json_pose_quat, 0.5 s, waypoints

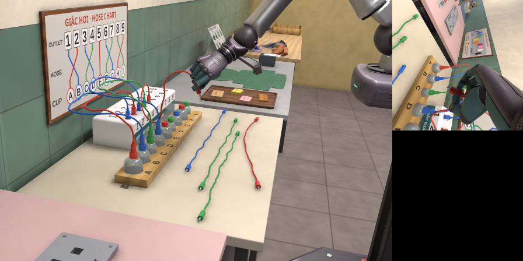R 639 179 234, 61 1 -79, 14 98 12, 2, tips 20 34 106, 19 57 107, 6 45 62, -10 43 55, -22 42 50. Base. Camera 368 1385 566, 19 -92 -35, -97 -23 6
{"arm": {"position": [0.639, 0.179, 0.234], "rotation": [0.321, 0.087, 0.942, 0.036], "gripper": 0.002, "thumb": [0.020, 0.034, 0.106], "index": [0.019, 0.057, 0.107], "middle": [0.006, 0.045, 0.062], "ring": [-0.010, 0.043, 0.055], "little": [-0.022, 0.042, 0.050]}, "base": [0.000, 0.000, 0.000]}

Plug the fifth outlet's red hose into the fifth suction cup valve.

{"arm": {"position": [0.724, 0.091, 0.161], "rotation": [0.523, 0.025, 0.852, 0.008], "gripper": 0.000, "thumb": [0.021, 0.047, 0.099], "index": [0.021, 0.047, 0.101], "middle": [0.007, 0.045, 0.062], "ring": [-0.010, 0.044, 0.055], "little": [-0.022, 0.042, 0.051]}}
